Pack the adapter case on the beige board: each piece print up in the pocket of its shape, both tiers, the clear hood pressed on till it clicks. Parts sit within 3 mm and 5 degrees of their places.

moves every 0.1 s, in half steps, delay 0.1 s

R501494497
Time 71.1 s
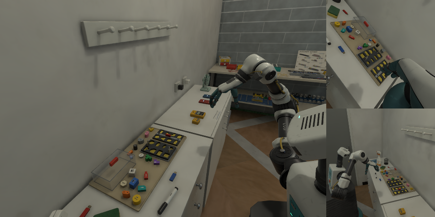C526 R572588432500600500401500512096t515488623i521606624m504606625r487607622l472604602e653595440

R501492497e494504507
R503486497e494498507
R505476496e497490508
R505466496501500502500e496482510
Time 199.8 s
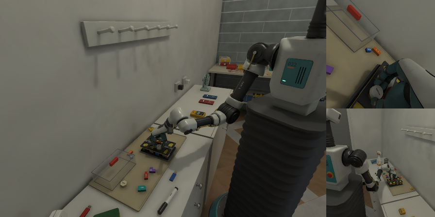C526 R488646432499600501404498529022t515527624i524563626m506563625r490543556l478542551e587610454

R501508502497504499500
R503508501
R502504499
hold
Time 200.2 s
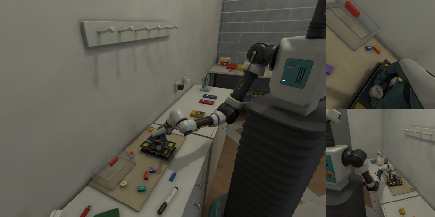C526 R488648432500600500405500531022t515527624i524563626m506563625r490543556l478542551e587610454

hold
hold
Rt501508499i499495499m500497499
Rt501500500i500499500m500499500
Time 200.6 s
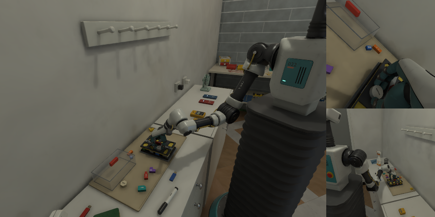C526 R488648432500600500405500531022t515527624i524563626m506563625r490543556l478542551e587610454

Rt500498500i500502500m500502500
Rt500496500i500504500m500505500
Rt500491500i500513500m500512500r500499502l500499501
Rt500489500i500513500m500512500r501497503l501497503
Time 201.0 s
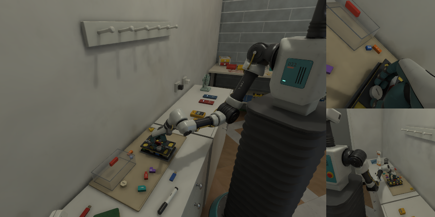C526 R488648432500600500405500531029t515523625i524567626m506567625r490543556l478542551e587610454

Rt500493500r500498506l501498505
Rt500499500i500503499r500499504
Rl500500502
Rr500500502l500501503
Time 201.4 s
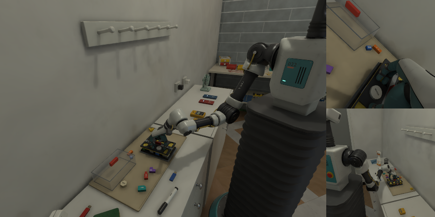C526 R488648432500600500405500531048t515515625i524578625m506578625r490540562l479539556e587610454

Rr500500502l500500504
Rr500500502l500500502
R502490499r500500502l501500501
R502478499r500500502
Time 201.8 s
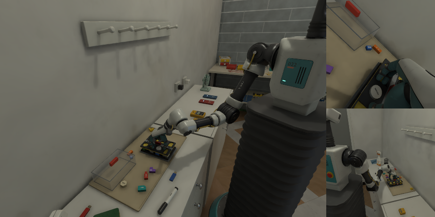C526 R488648432500600500405500531047t515516625i524578625m506578625r490540564l478539559e587610454

R502474499r500500502
hold
hold
hold
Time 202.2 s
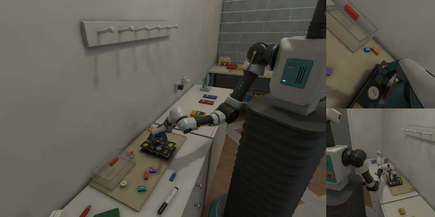C526 R488645432500600500405500531047t515516625i524578625m506578625r490540566l479539559e586610454

hold
R502496499t500497500i499504501m499495498
Rt500489501i497513502m499480487
Rt500479500i494522500m499472472
Rt501477498i494521497m500474459
Rt500483498i494513497m501487466
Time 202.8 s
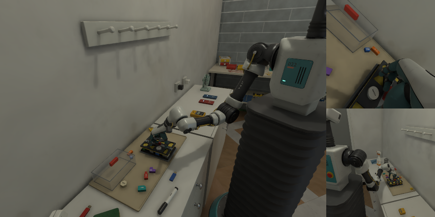C526 R488645432500600500405500531059t515500625i519597626m505552603r490540566l479539559e586610454

Rt500491498i497506498m501496480
Rm501499492
hold
Rm500500499
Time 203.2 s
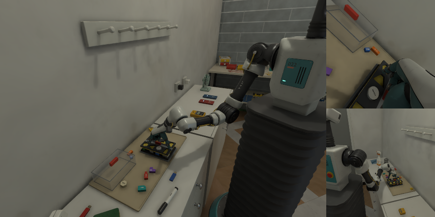C526 R488645432500600500405500531071t515487623i515603625m507543575r490540566l479539559e586610454

R503494501t500511502i499495501
R499480509503492501500t500517502i499488501
R497468519505482502500i500489500
R495476530506474504500t500510500
R494492539507468506500t500509499i500492499
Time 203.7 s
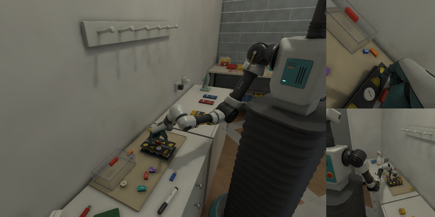C526 R488642434499600501403498525050t515503625i515591626m506544574r490540566l479539559e586610456

R493500542509464507500t500510500i500489500
R493502542509462507500t500511500i500488500
R493504542509464505500t500501500i500499500
R493504542509464505500t500505499i500495499m500500499r500500499
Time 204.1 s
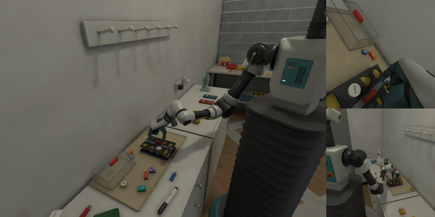C526 R486642443494600507400493500032t515514625i515579625m506544574r490540566l479539559e587609470

R491504542509464505500t500502500i500495500m500500499r500500501
R493504542507464506500t500503500i500495500m500499500r500500501
R493504542507464506500i500499500m500500501r500500501
R493504542509464507500t501508499i501493499m500500499r500500498l500500499
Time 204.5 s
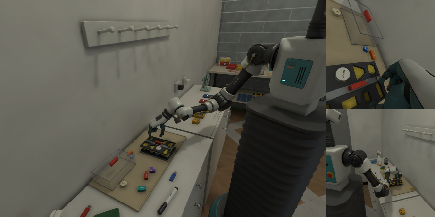C526 R484643452488599510404491474026t515518624i515575625m506543574r490540566l479539559e587605485

R491504542509464507500t500502500i500498500m500501500r500500499l500499500
R493504542509464505500t501507499i501493499m500500498r500500498l500500499
R491504542509464505500t500498500i500503500m500500501r500500501l500500501
R491504542509464505500
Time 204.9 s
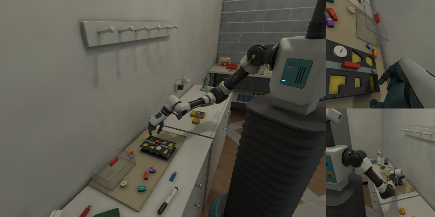C526 R481645461480597512415489449020t515522624i516570625m506544573r490540565l479539559e586598498

R491504542509464505500i499504501
R493504542509464505500
R493504542509464505500
R493502542509464505500
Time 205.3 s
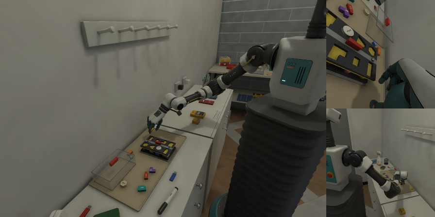C526 R479646470473596512431490428023t515520624i515574625m506543574r490540566l479539560e583590507

R494504543509464505500
R492504544509464507500
R491504542509464505500
R493502542509464505500
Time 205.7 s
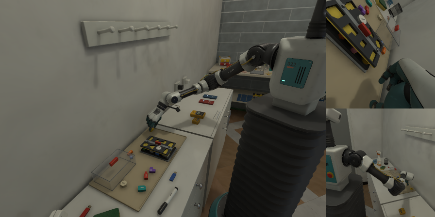C526 R477648480466594511452493412023t515520624i515574625m506543574r490540566l479539560e579582512

R493502542509462505500
R492504540509464505500
R493510535509466505500
R495518530507472506500
